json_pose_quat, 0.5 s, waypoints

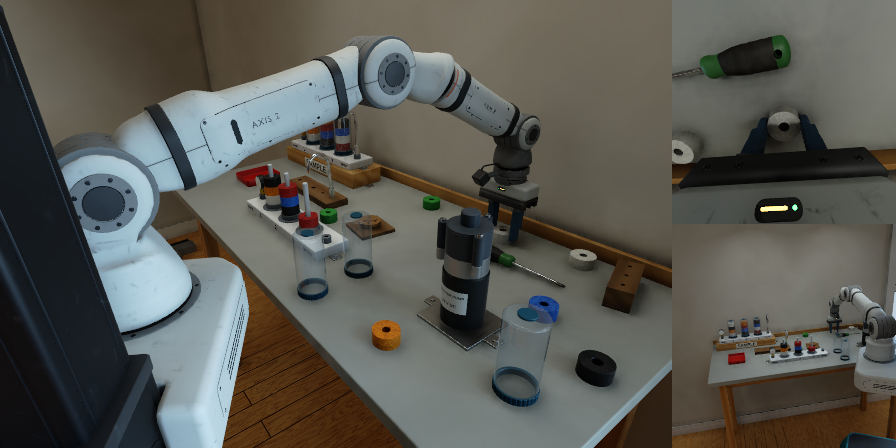R 394 -652 23, 0 1 -100, 87 50 1, 45. Base. Camera -412 -258 465, 90 -3 -44, -6 -100 -6
{"arm": {"position": [0.394, -0.652, 0.023], "rotation": [0.003, -0.499, -0.866, -0.005], "gripper": 0.045}, "base": [0.000, 0.000, 0.000]}

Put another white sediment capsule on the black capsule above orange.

{"arm": {"position": [0.466, -0.494, 0.088], "rotation": [0.002, -0.499, -0.867, -0.003], "gripper": 0.039}}
